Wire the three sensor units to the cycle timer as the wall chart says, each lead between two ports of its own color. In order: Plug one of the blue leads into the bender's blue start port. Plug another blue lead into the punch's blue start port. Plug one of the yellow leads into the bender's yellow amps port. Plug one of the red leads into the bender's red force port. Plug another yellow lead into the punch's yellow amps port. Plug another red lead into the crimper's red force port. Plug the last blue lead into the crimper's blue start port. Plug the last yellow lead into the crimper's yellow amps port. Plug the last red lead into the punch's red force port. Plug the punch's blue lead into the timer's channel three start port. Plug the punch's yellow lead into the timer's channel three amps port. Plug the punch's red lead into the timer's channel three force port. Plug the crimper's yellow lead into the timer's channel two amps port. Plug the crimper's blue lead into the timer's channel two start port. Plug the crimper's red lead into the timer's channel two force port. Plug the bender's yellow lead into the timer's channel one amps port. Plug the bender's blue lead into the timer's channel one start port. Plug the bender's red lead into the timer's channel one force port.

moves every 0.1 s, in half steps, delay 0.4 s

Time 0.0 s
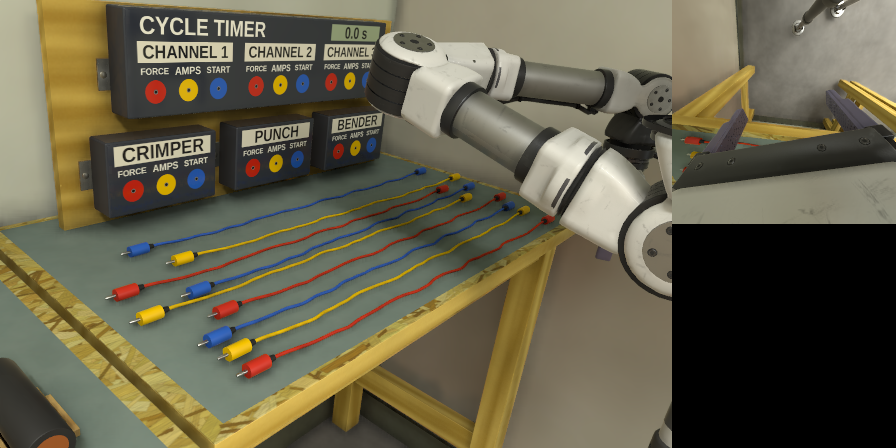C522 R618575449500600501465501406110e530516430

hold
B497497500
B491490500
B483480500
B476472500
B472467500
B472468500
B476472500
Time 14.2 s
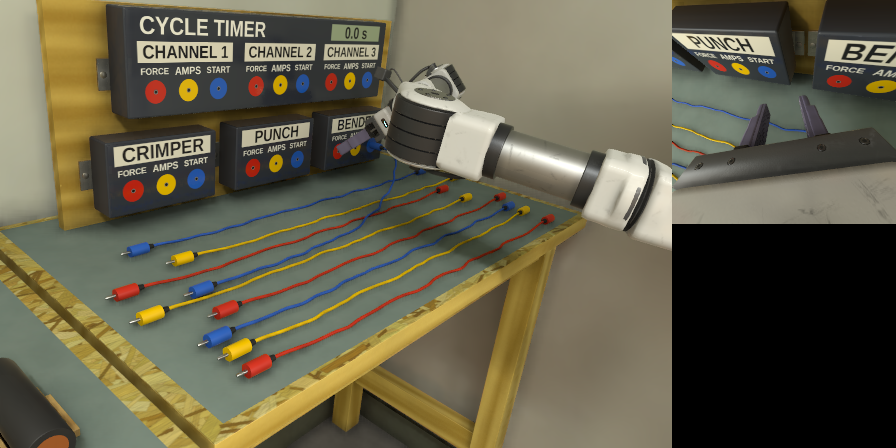C522 R514564523426564521528500596042e538531425

R428500413499470502500
R429498414500470500500
R429500411500470500500
R429500411500470500500e495482463
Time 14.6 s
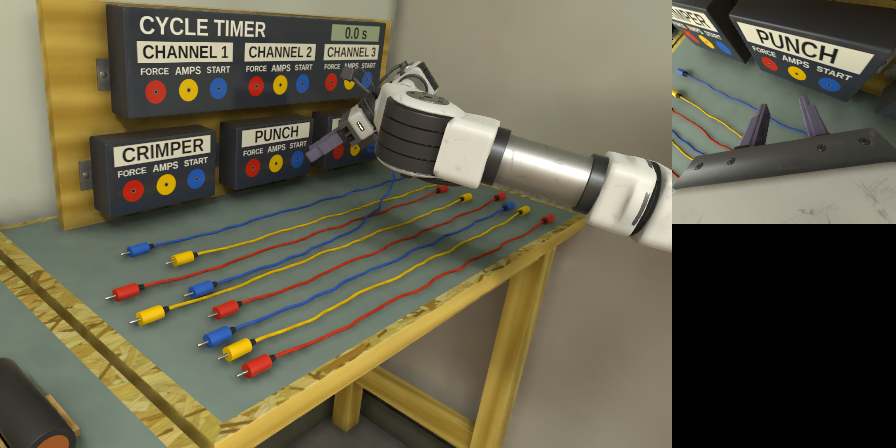C522 R498564504424564504505500600042e534531414

R429498411500470500500e498472466
R430496412500470500500e498482469
R432500414500470500500
R430502413499468502500
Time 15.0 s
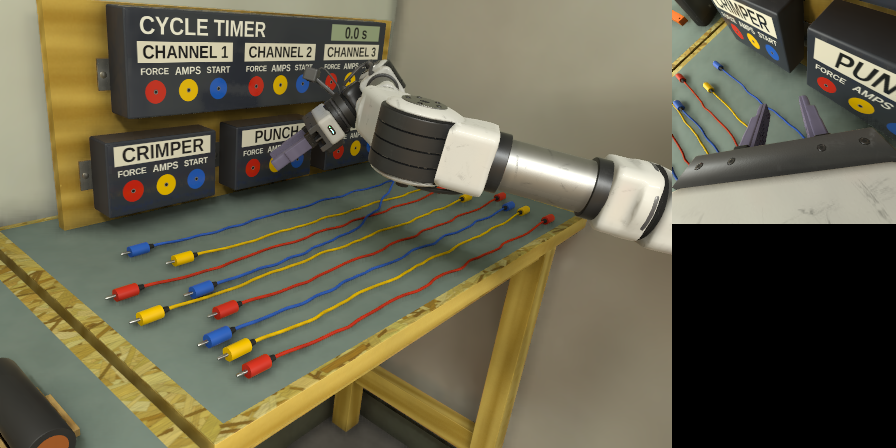C522 R483564485425564487482500598042e532531405

R432504411499468502500
R433506412500470500500
R435512414500470500500
R436520415499470502500
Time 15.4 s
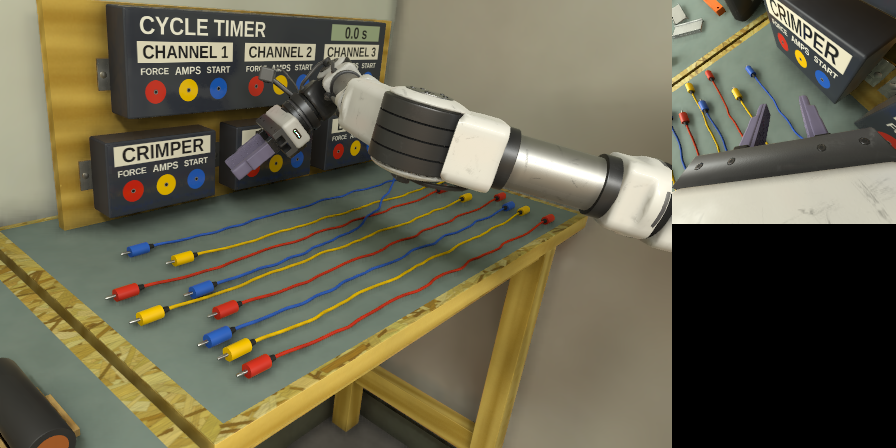C522 R468564466430565470461500592042e531527398

R441532422499472502500
R450540432499474502500
R463540451502480501500
R477530472502488501500
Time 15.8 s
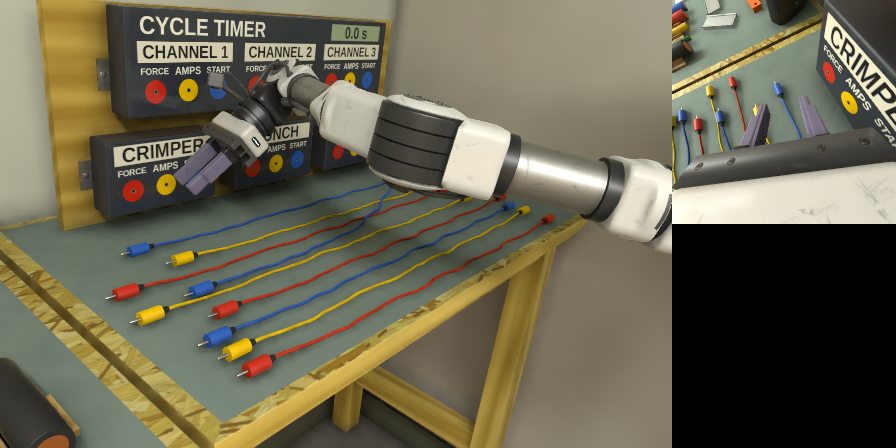C522 R453566447439565454440500580042e531529395

R486520488499494502500
R493510499
R497504503500500500500
hold
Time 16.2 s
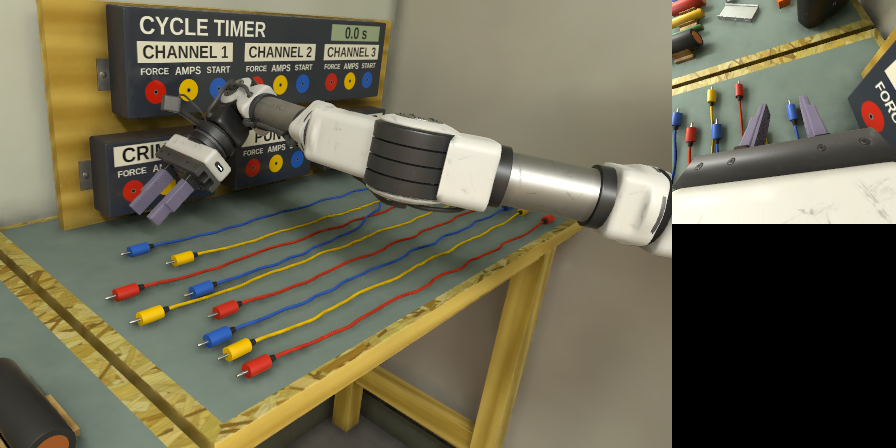C522 R443574435448565445427500569042e531534397

R502500501
hold
R500502500500500500486
R499516504
R501532508500498500500
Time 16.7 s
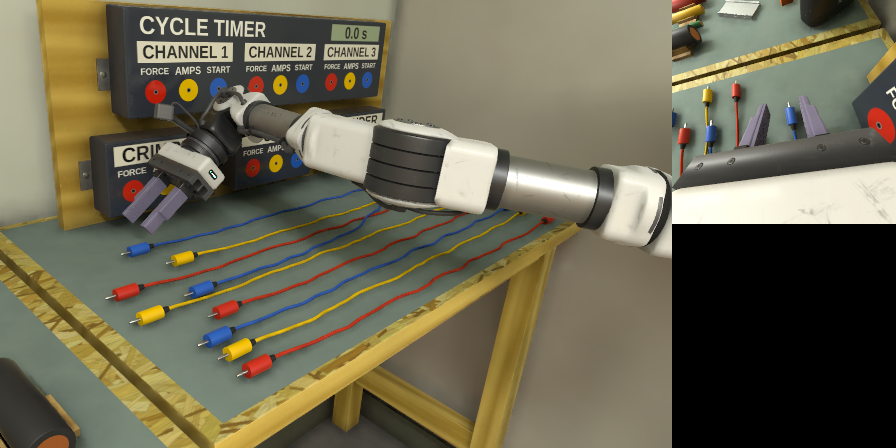C522 R442576434448564443426500567042e531536399

R501540508
R499538504
R499532502
R502526501
R500514500
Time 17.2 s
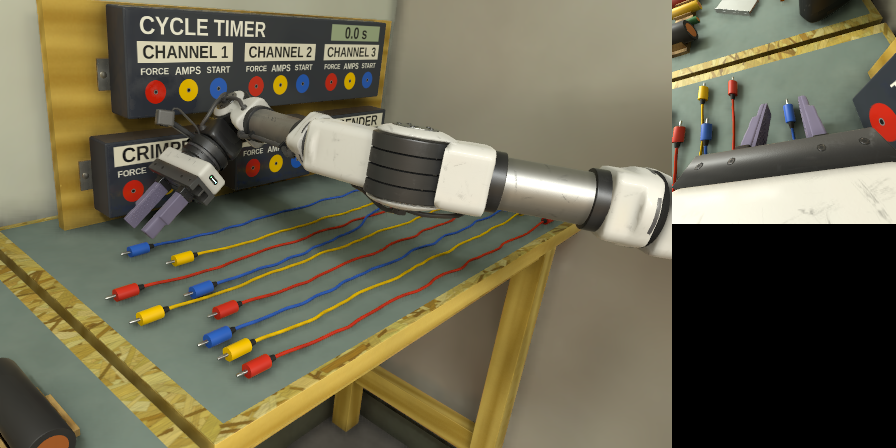C522 R442580435449564443426500567033e531538400

R500504500
R500502500500500500472
hold
hold
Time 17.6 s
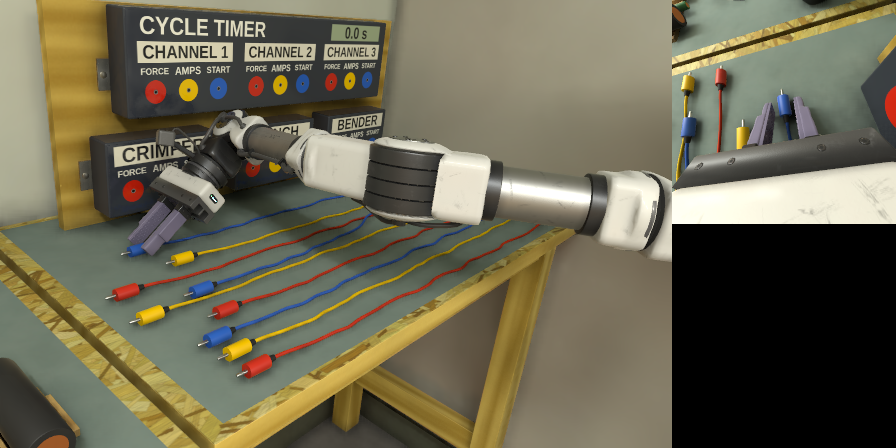C522 R442587435449564443425500567028e531542402

hold
hold
hold
R500498500
